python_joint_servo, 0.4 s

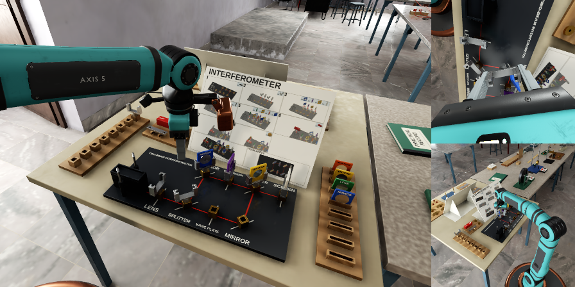R joints 8 -6 108 1 78 40, 584 -72 147, 1 1 -100, 75 66 1, 61. Base. Camera 200 -468 580, 64 47 -61, 61 -79 3
arm.servo_j([0.142, -0.112, 1.880, 0.011, 1.366, 0.703])
arm.gripper.move(0.061)
base.move(0.000, 0.000, 0.000)

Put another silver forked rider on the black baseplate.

arm.servo_j([0.361, -0.111, 1.904, 0.003, 1.346, 0.817])
arm.gripper.move(0.051)
